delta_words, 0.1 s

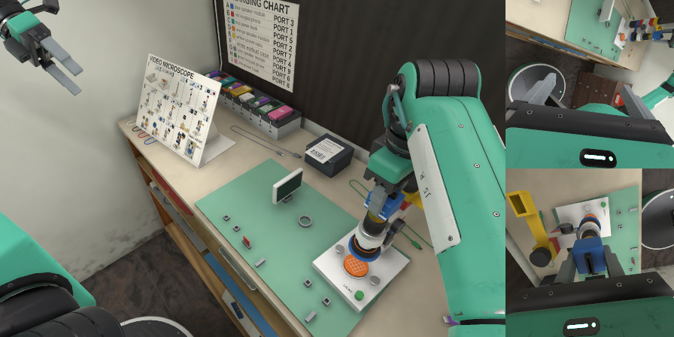R 222 370 312, 4 100 2, -80 4 -59, 44. L -386 244 551, 62 76 -22, 56 -62 -55, 110. Camera 651, -2 68 73, 100 3 0

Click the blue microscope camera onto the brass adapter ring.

R right 1 down 11 tipaway 0 close 10 L right 1 away 1 tipaway 0
